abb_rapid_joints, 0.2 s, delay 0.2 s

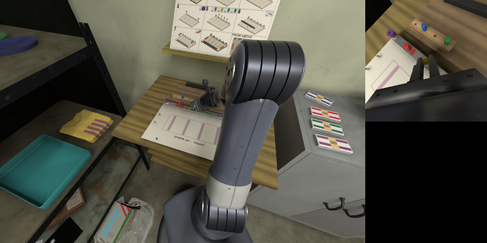R joints 22 26 105 68 29 84, 552 -90 74, 68 21 -71, 30 -96 0, 15. Torso joints 379. Base. Camera 15 131 601, 63 -18 -76, -28 -96 0
MoveAbsJ [21.9,26.0,104.7,68.5,28.7,84.4], vmax, fine, tool0;
g_MoveTo 14.7;
Set_torso [378.6];
Set_base [0.0,0.0,0.0];

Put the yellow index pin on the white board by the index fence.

MoveAbsJ [21.9,27.9,105.4,72.8,27.9,79.6], vmax, fine, tool0;
g_MoveTo 0.0;
